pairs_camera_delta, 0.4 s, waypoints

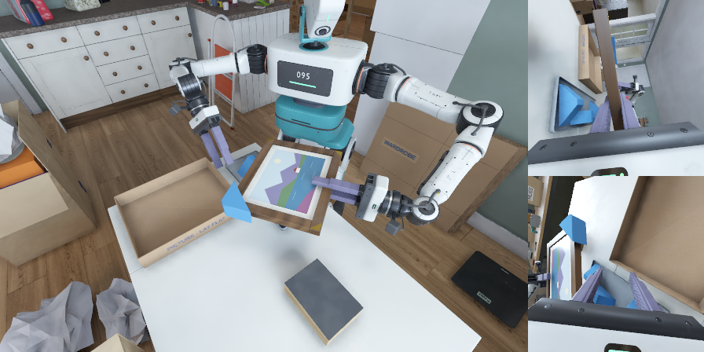R -130 -44 823, 39 91 11, -57 14 81, 63. L 142 23 697, -93 -24 29, -3 -71 -70, 20. Base. Camera 675, -3 -71 -70

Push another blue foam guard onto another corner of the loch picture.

R: position x=+44 y=-31 z=+51 rotation rx=+11.4 ry=-6.5 rz=+21.3 | L: position x=-29 y=+14 z=-32 rotation rx=+0.6 ry=-5.7 rz=-3.7 grip=-20 | base forward=+0 left=+0 turn_left=+0.0
